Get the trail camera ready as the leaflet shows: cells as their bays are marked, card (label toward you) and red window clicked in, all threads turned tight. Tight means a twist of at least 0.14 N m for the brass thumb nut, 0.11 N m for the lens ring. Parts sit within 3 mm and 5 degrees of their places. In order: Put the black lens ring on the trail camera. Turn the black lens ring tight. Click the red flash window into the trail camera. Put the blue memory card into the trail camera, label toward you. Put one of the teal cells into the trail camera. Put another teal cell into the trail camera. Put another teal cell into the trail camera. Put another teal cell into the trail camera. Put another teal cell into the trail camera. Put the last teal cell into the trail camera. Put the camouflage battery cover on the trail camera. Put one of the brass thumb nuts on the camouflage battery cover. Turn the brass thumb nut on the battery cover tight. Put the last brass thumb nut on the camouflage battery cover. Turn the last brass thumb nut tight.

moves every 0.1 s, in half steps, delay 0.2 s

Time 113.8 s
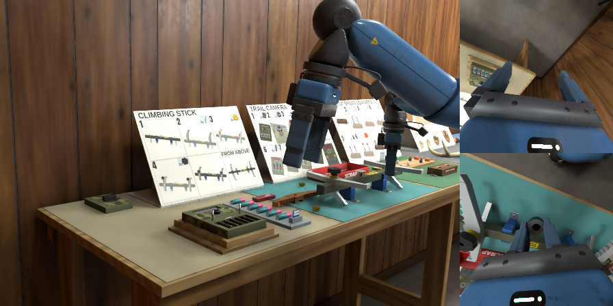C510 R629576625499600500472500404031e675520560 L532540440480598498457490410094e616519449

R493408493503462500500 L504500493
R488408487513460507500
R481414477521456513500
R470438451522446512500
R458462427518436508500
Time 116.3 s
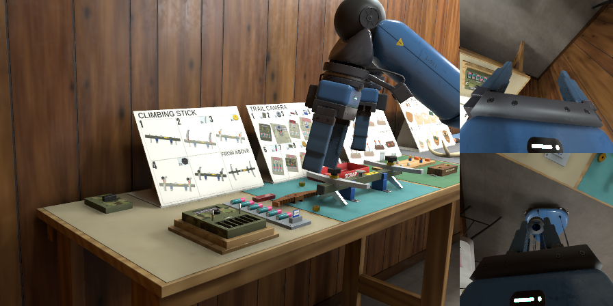C510 R570544511496600499516502599031e642510534 L535540436480598497458488410094e617519448

R477500450499470499500
hold
R500498500 L501498501499500501500
hold
hold
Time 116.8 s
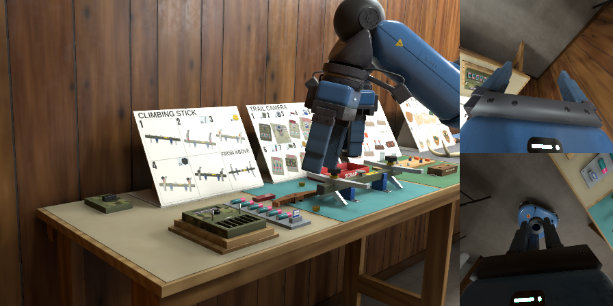C510 R563544497500600500486500599031e635504527 L535540435480598497458488410094e618519448

hold
B502502498
B507506494
L500500500 B512510490
R494502500501500499500 B516513487
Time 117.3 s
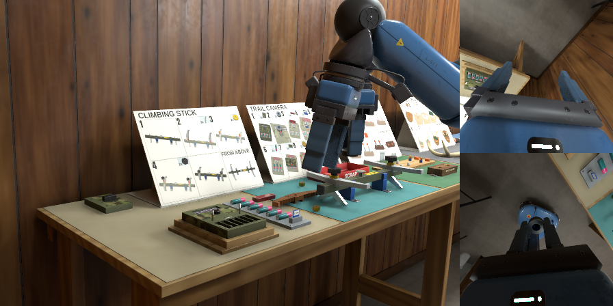C510 R563544497500600499487501599031e633504527 L535539436479598496458488410094e616519448

B520516483
B524519480
B528522477
B531525474
B533527472
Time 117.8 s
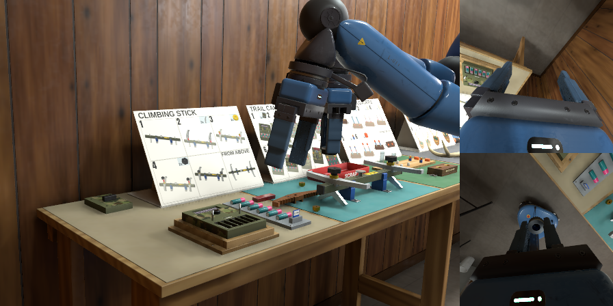C510 R549544502500600500493500600031e621504527 L518540442479598498452488413094e598519450

B535528471
B537528470
B537529469
B537529469
B537529469
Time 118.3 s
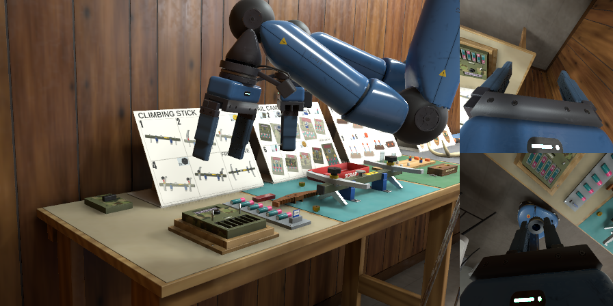C510 R527544511500600500504500600031e600504529 L489540456479598500443488419094e569519455

B535528470
B533527472
B531525474
B528522476
B525519479
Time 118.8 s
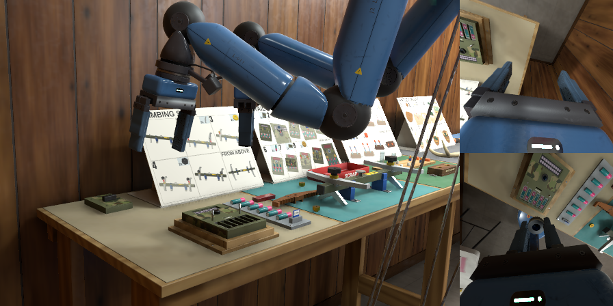C510 R505544524501600500516500599031e581504533 L461540473479598502434488426094e541519462

B521517483
B517514486
B512510490
B507506494
hold
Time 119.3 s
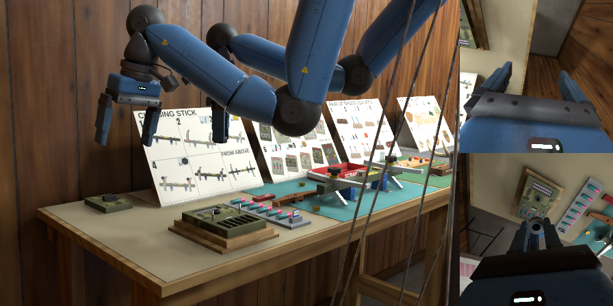C510 R493544533501600500522500597031e570504536 L445540486479598504429488431094e526519468

hold
hold
hold
hold
hold
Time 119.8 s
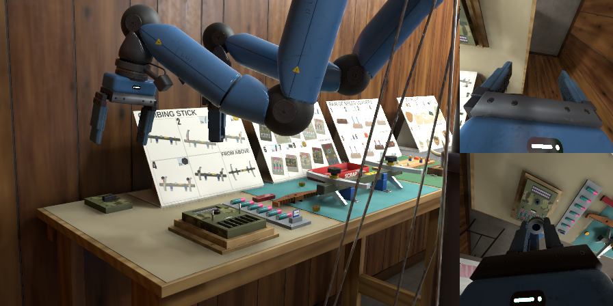C510 R492544534500600500523500597031e570504536 L445539487479598504428488431094e526519469

hold
hold
hold
hold
R502502501 L502502501
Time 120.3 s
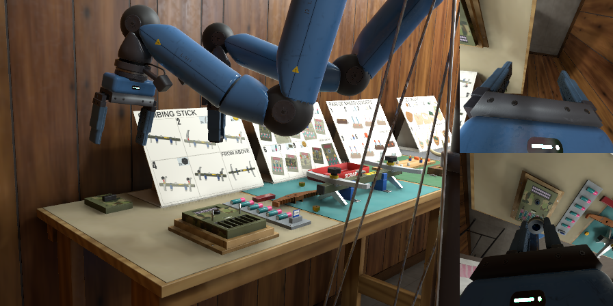C510 R492544534501600500523500597031e570504536 L444540487479598504428488431094e525519469

R500516500e500516500 L500516500e500516500
R498532499e500532500 L498532499e500532500
R500542500e500540500 L500542500e500540500
R500550500e502542501 L500550500e504540500
R500546500e502540501 L500546500e503540499
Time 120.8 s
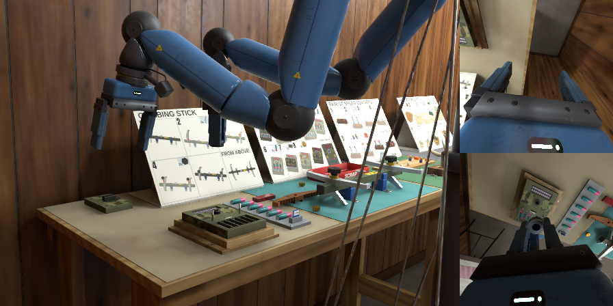C510 R492549534500600500523500597031e570510536 L444545487479598504428488431094e526525469

R500536500e500538500 L500536500e500540500
R500534500e500538500 L500534500e500540500
R502540501e500540500 L502540501e500540500
R500540500e500540500 L500540500e500540500
R500534500e500540500 L500534500e497540501
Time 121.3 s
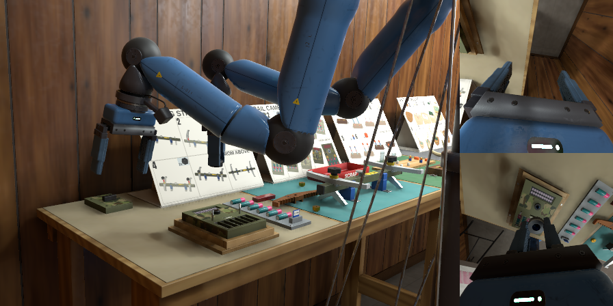C510 R492561534500600500523500597031e570521536 L444557487479598504428488431094e526536468

R500522500e498536499 L500524500e493538501
hold
hold
R501500498
hold
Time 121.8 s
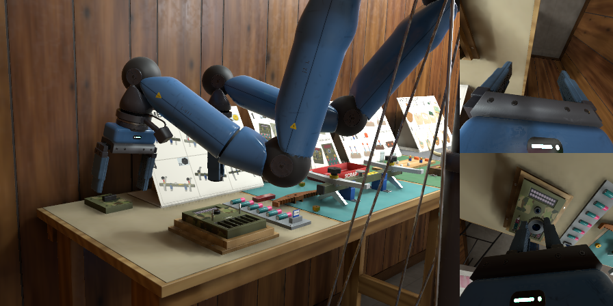C510 R492568534500600500523500597031e569528536 L444563487479598504428488431094e525543469

hold
R501524503
R503546504
R505552504
R503548504
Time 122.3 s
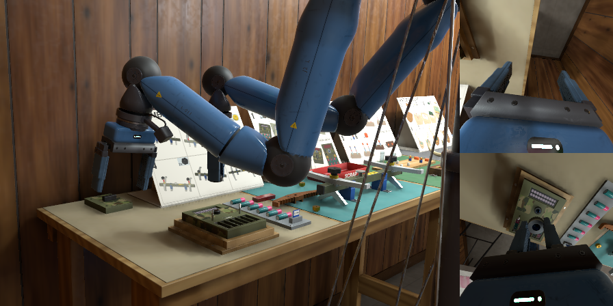C510 R492572534501600500523500597031e571528536 L444564487479598504428488431094e525543469

R502530501
hold
hold
hold
R499512502
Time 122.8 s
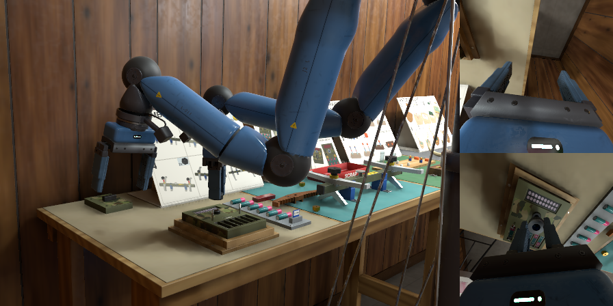C510 R493580534500600500523500597031e572529536 L444564487479598504428488431094e525543469

R498526504
R501528503
R502524501
R500520500
R500518500
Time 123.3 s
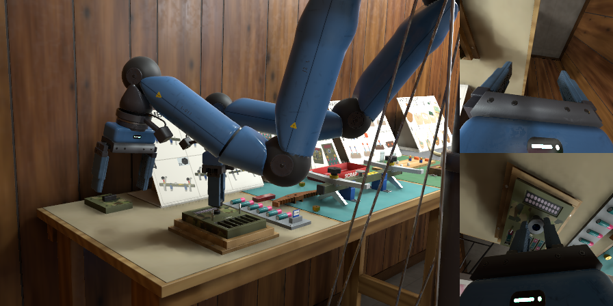C510 R493585535501600500523500597031e572530537 L444564487479598504428488431094e525543469

R500512500
R500508500
R500506500
hold
hold
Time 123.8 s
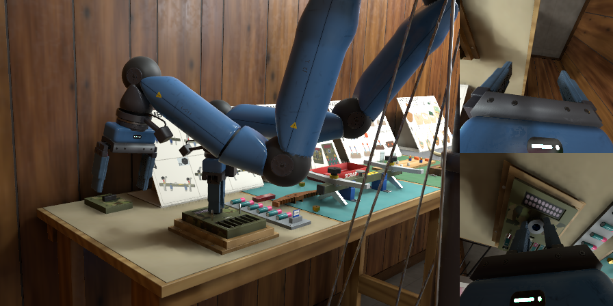C510 R493588535500600500523500597031e572530536 L444564487479598504428488431094e525543469

R500502500499550502500 L500500500
R500502500499598502500
R500502500500614500500
R500502500498618499500
R500502500499618502500
R500502500500616500500
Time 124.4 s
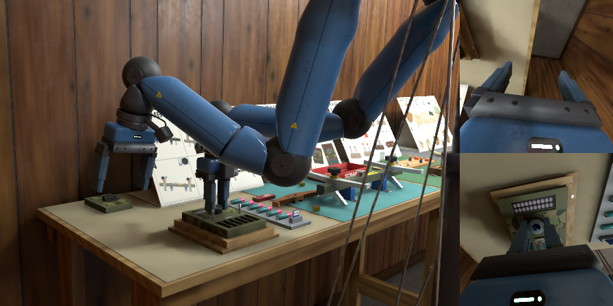C510 R492588535500600500587500550031e572530536 L444564487479598504428488431094e526543469

R500502500498616499500
R500502500499618502500
R500502500499618502500
R500502500500616500500
R500502500500616500500
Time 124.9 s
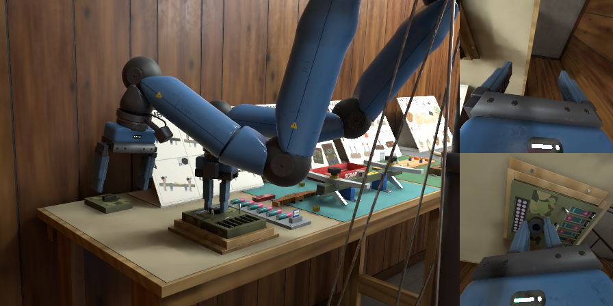C510 R492589535500600500583500444031e572530536 L444564487479598504428488431094e526543469

R500502500499618502500
R500502500499618502500
R501502498500616500500
R503502499500616500500
R503502499500616500500
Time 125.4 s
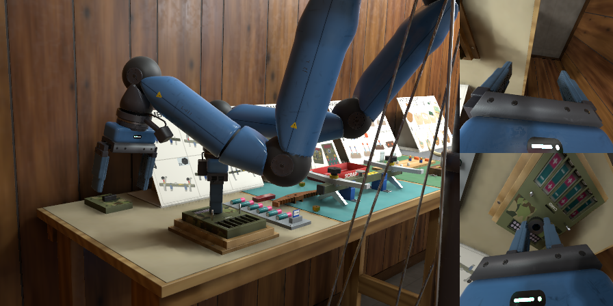C510 R492589535500600500486500401030e572529536 L444564487479598504428488431094e525543469

R502502501498616499500
R500502500498616499500
R500502500500618500500
R501502498500616500500
R501502498500616500500
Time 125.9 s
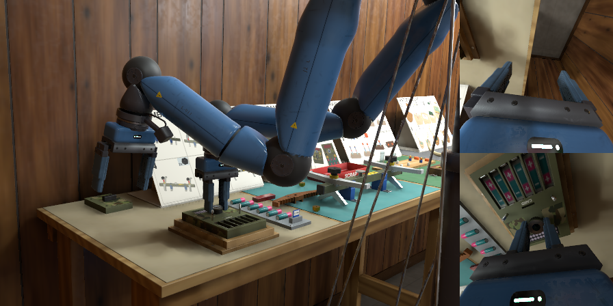C510 R492589535500600500405500469030e572529537 L444564487479598504428488431094e526543469

R500502500500616500500
R500502500499616502500
R500502500499616502500
R500502500500616500500
R500502500500610500511
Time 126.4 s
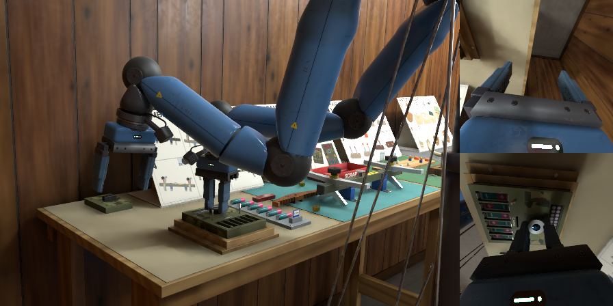C510 R492589535500600500430500572030e572530537 L444564487479598504428488431094e526543469

R500502500500568500500
R500502500500522500500
hold
R500500500500492500500
R500498500500450500500
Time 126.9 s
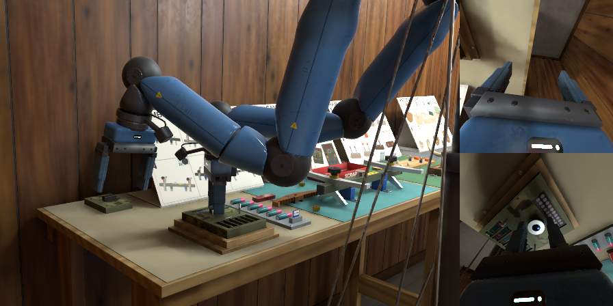C510 R492589535500600500475500597041e572530536 L444564487479598504428488431094e525543469

R501498498500406500500
R501498498500388500500
R500500500500384500500
R499500502500384500500
R500500500500384500500
